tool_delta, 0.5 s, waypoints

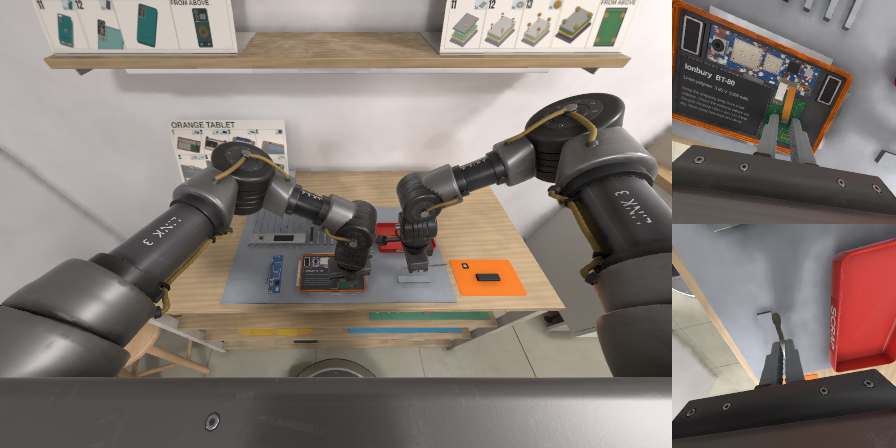R 229 607 314, 21 98 0, -1 0 100, 5. L 34 644 294, -2 99 13, 99 0 14, 17. Base. Head 0 52. Camera 668, 0 79 62, 100 0 0

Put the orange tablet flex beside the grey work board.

R500500500500500500495 L501500502500500500494 B500500500
